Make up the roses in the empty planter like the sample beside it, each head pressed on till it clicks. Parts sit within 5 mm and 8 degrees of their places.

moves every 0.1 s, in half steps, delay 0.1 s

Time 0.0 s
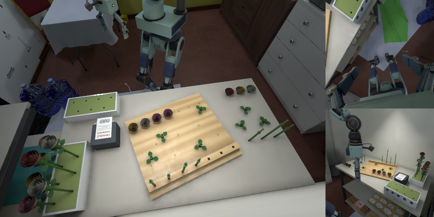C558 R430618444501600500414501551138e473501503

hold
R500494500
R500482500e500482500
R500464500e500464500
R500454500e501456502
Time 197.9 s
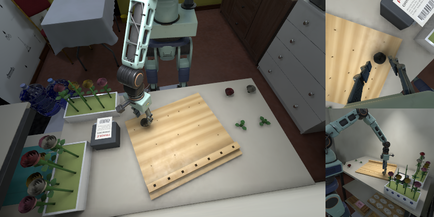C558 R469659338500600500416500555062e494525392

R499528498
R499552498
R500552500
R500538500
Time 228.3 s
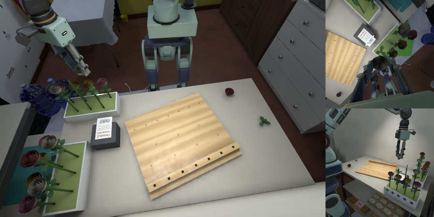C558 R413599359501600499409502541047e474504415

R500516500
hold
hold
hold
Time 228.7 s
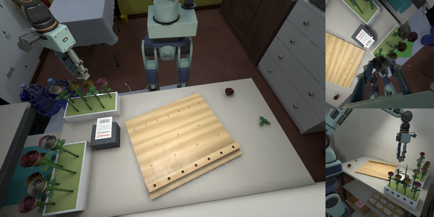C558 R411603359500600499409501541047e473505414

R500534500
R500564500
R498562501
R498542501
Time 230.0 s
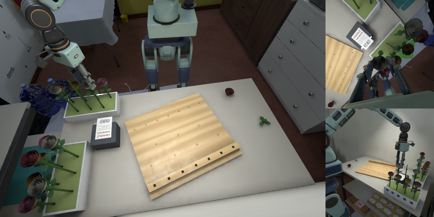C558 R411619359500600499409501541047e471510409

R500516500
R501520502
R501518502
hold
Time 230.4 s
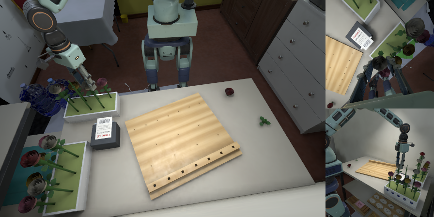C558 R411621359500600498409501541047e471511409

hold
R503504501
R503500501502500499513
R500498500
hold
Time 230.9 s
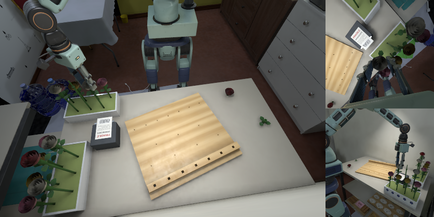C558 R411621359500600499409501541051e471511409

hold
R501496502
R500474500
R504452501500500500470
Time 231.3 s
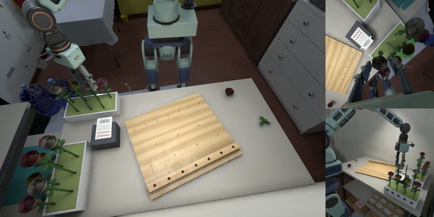C558 R411620359500600499409501541060e471511409

R527444506498498501500
R557450513
R585472516500494500500
R603498518500490500500
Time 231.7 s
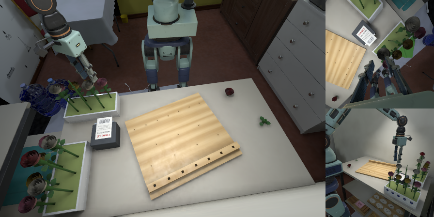C558 R420609361500600498408501540035e476504415

R605516518500488500500
R606520515500484500500
R606520513498480501500
R608524512498476501500
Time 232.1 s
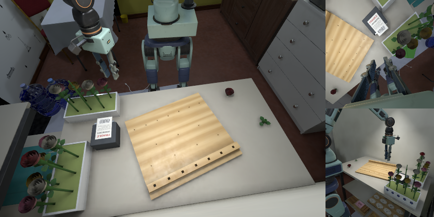C558 R443612365500600497404500530030e487496424

R607524511497474499500
R606524507497474499500
R605524505499474498500
R607526504497472499500
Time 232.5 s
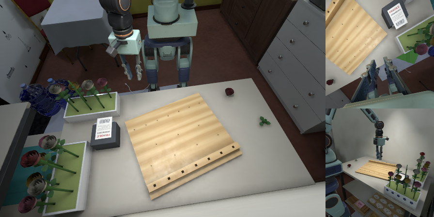C558 R466617367500600495401500511030e494492431

R606526502497472499500
R606524502497474499500
R607526498497476499500
R606526496497474499500
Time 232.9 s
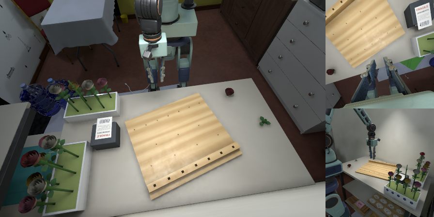C558 R493624368501600493401500488030e502491432

R608526495497474499500
R606526496497474499500
R606526494497474497500e539514483
R606526490497474497500
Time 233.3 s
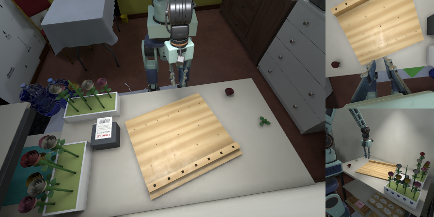C558 R516630367503600492405500469030e509493429

R609526491497472497500
R607526487497474497500
R605526486497474497500
R604526484497474497500
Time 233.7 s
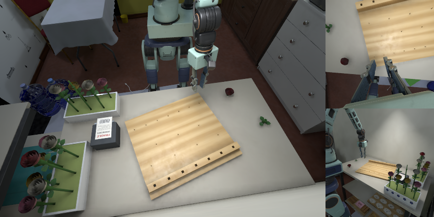C558 R539635364505599491413500450030e519498423

R604524484497474497500
R604524482497474497500
R607526479497474497500
R606526477497474497500
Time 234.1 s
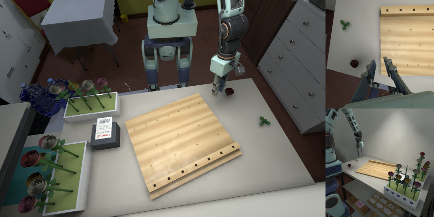C558 R559640361508599490424500436030e526503419

R602526476499474496500
R601526475499474496500
R601526473497474497500
R602526470497474497500
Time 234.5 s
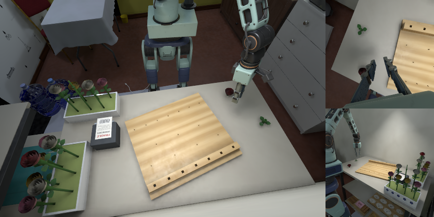C558 R582646355512599492438501422030e536514412

R599528469497476497500
R599530467499480496500
R599534467499484496500
R594536466497488497500
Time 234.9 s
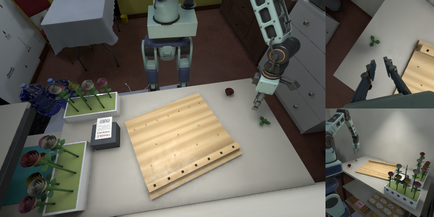C558 R604652348514599493452501412030e546529406

R584542468497492497500
R573548471
R544550481499498498500
R518544490
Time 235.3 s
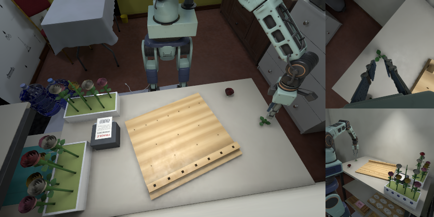C558 R622662342515599494457501410030e555550402

R503526497
hold
hold
hold
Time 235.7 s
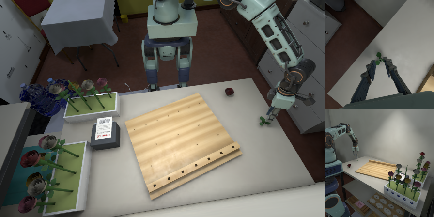C558 R623667342516598493458501409030e557557401

hold
hold
R500514500
R500530500
R498538501
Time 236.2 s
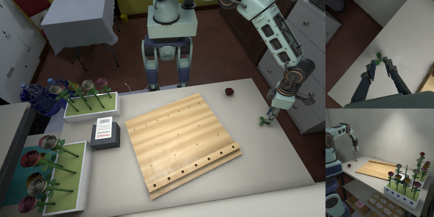C558 R623668342516598493458501409030e557559401

R498534501
R500524500
R500514500
R500506500
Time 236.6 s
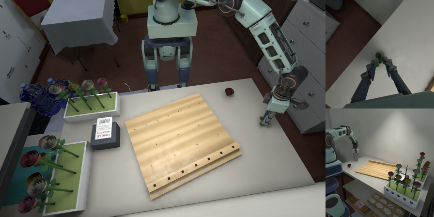C558 R623675342516598493458501409030e557563400

R500502500
hold
hold
R500500500500500500482
hold
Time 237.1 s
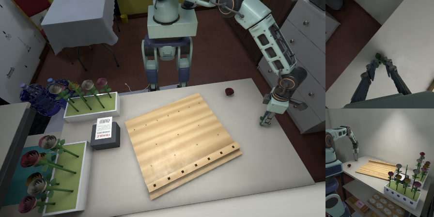C558 R623675342516598493458501409030e557564400

hold
hold
R498496501
R494476500
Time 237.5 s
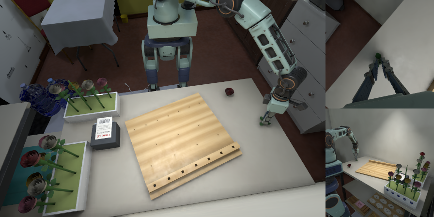C558 R623675342516598493458501409014e557564400

R484454501
R456440502500502500500
R425442504500506500500
R406446504500512500500
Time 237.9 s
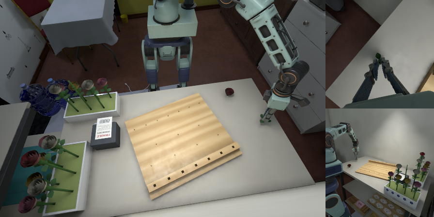C558 R618667342516598493457500410013e554553400

R401454508503514501500e455410511
R399458508503518501500e456420515
R397462507501524502500e453426516
R395464508501528502500e453434518
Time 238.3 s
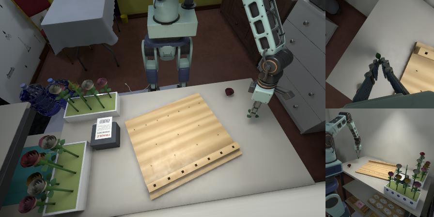C558 R597656343516598491447501415013e544532402

R397464507503530501500e456440521
R399464507503532501500e459444522
R397466507501534502500
R397466507501534502500
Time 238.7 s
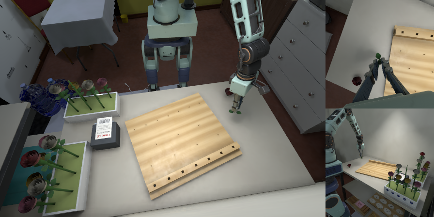C558 R571647345513598487427501432013e531515408

R397466507503532501500
R398466505501532502500
R396466505501532502500
R397464507500532500500
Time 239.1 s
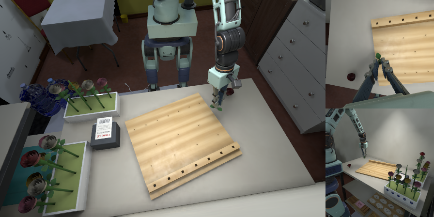C558 R548640346509598484412500452013e522506414

R395464508500534500500
R394466506503534501500
R397466507503532501500
R396466505501532502500
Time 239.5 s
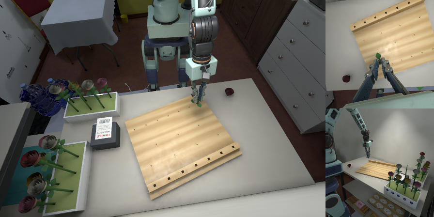C558 R525632348505598483403501475013e513499420

R392466507501534502500
R395466508501534502500
R397466507500532500500
R395464508500532500500
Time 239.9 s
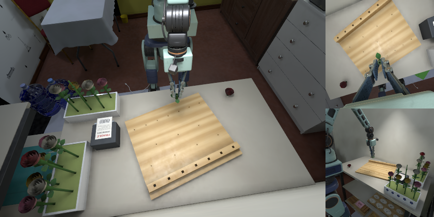C558 R505626349501598482400501498013e508496424

R393466508501534502500
R397466507501532502500
R396464505501532502500
R395466508501532502500
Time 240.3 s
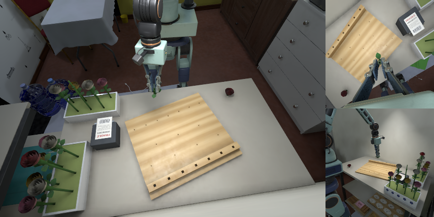C558 R480617351497598482403501525013e500493428

R395466508501534502500
R395466508500534500500
R393466508500534500500
R395466508501534502500e487508485
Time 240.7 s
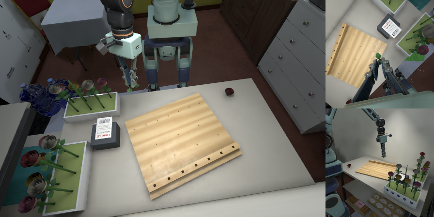C558 R460610352493598484411501546013e497492429

R397466507501534502500
R399468507500530500500
R393468508500530500500
R395468508501528502500
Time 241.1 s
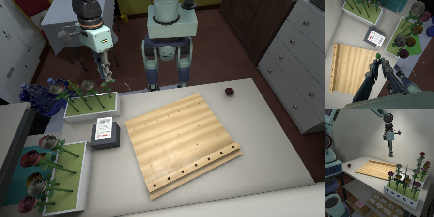C558 R437603354490599486425501567013e492495425

R395470508501524502500
R395472508500520500500
R396476510498516501500
R399486508499510503500
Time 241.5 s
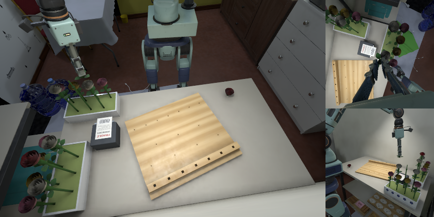C558 R411595356487599489440501580013e481501418

R411502506501506502500
R442522505
R475534502
R497522499
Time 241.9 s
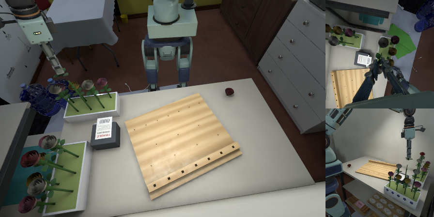C558 R395597357487599490444501583013e472506413

R502508499
hold
R500500500
R500502500
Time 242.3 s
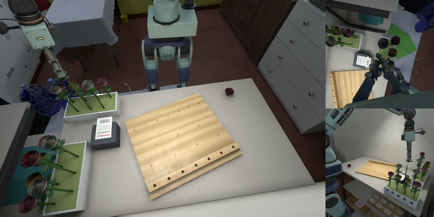C558 R395599357486598490443501582013e472506413

R504512505
R505522509
R504524507
R501520504
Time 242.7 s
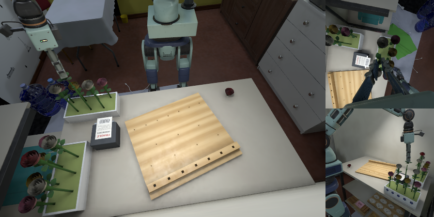C558 R395602358486598490443501582013e473506413

R500518500
R500514500
R500508500
hold
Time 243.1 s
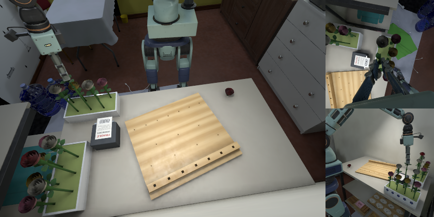C558 R395606358486598490443501582013e472507413

hold
R499512496
R496526495
R496534495
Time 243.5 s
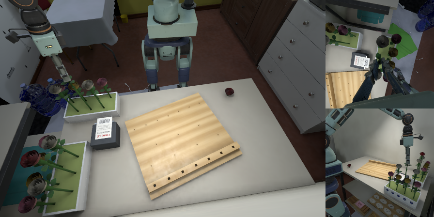C558 R395609358486598490443501582013e472508411

R497530497
R497522497
R499514496
hold
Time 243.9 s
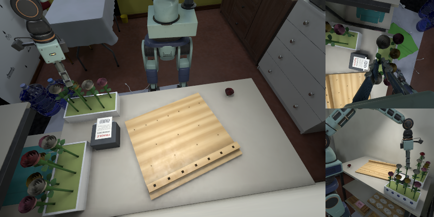C558 R394613357486598490443501583013e470510410

hold
R500500500
hold
R500500500500500500511
hold
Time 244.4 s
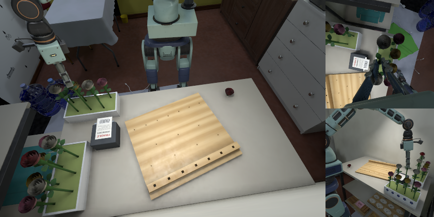C558 R394614357486598490443501582013e470510410

hold
hold
R500496500
R500474500
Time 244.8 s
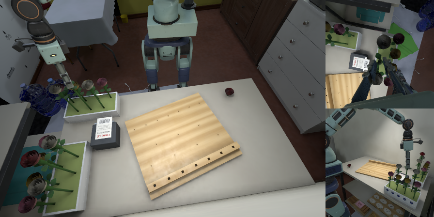C558 R395614357486598490443501582024e470510410

R504452501500500500538e515486508
R538452506
R575468511500498500500
R600490515
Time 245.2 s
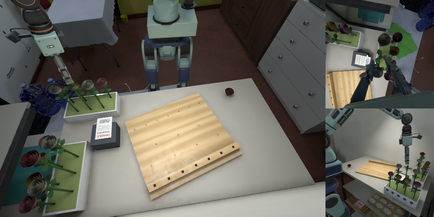C558 R400605358486598489443501582041e474507412

R607508517501496497500
R607522517503494497500
R606526515503494497500
R606526515503494497500
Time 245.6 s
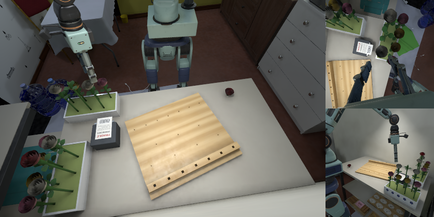C558 R423608362487599490440501580062e487498420

R604526516503492497500
R604528516503492497500
R604528516503492497500
R604528516503492495500
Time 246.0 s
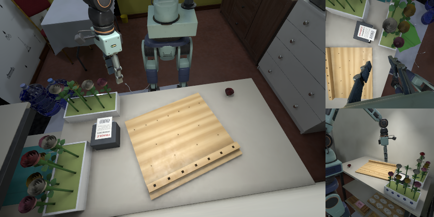C558 R446614365489599491436500577062e496493427

R604530516503492495500
R605530518503494497500
R609528516503492497500
R608528514503492497500
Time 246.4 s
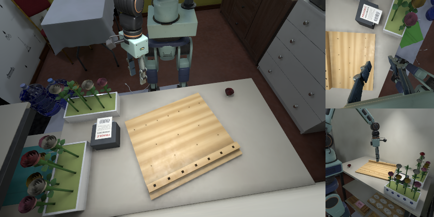C558 R473621370492599492431500573062e504491432

R604530516501492496500
R604530516501492496500
R605528518503492497500
R605528518503492497500
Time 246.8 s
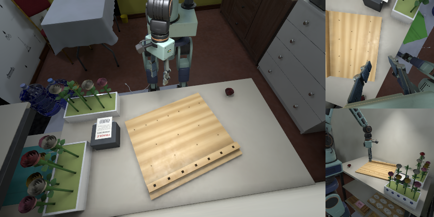C558 R495628373494600494427500568062e511491433

R607530517503492497500
R607530517503492495500
R609530516503492495500e549516494
R607528517503492497500
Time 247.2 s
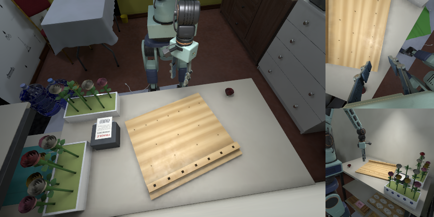C558 R516633377496600495424500565062e518493432

R607528517503492497500
R606528515503492495500
R607530517503492495500
R605530518503494497500
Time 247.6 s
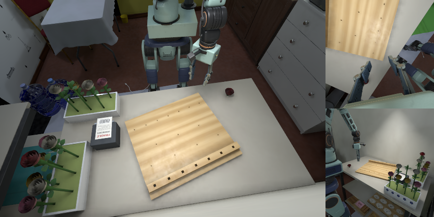C558 R542641381498600498420500559062e532499431

R603530518501492497500
R603530518501492497500
R605532518503494497500
R604536516503494497500
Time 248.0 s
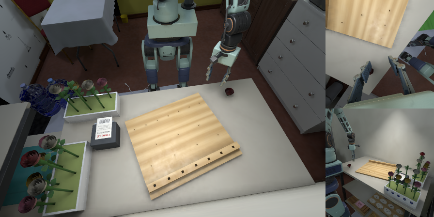C558 R565647385499600500417499555062e545506431

R598540516
R590546516499498496500
R576550513499498496500
R546550506
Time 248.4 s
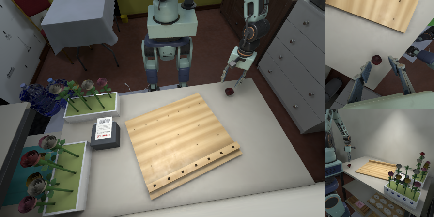C558 R583656388500600500415500553062e554514431

R518544502
R502526499
R499508498
hold
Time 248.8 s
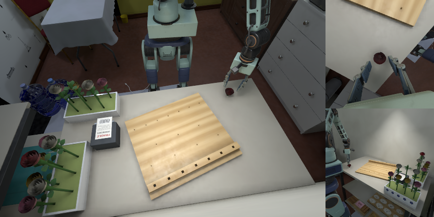C558 R587663388500600500415500553062e560521428

hold
R500526500
R500550500
R500552500
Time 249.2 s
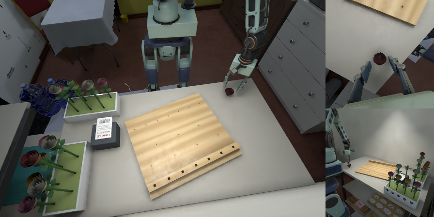C558 R587667388500600500415500553062e560522427

R499536498
R500522500
R500514500
R500506500
